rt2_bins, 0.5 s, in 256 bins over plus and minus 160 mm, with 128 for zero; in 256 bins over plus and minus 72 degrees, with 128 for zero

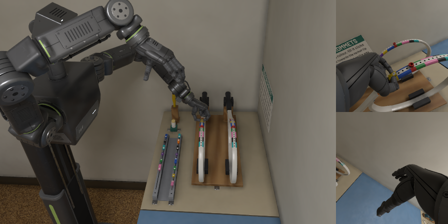R 483 -142 722, 0 0 -100, 100 0 0, 81, tips 13 -10 103, 18 89 104, 3 90 105, -11 90 102, -24 88 86. L 527 288 267, 14 -34 -93, -99 -14 -10, 2, tips 15 -28 90, 15 -48 92, 6 -37 53, -9 -36 47, -18 -35 43. Base. Camera 683 -836 1097, -23 80 -56, 97 22 -8

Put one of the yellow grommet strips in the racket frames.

0 128 128 128 128 128 128 0 128 128 128 128 128 128 128 128 128 128 128 128 128 128 128 129 128 133 128 128 128 240 127 134 130 127 122 131 128 128 128 128 128 128 128 128 128 128 128 128
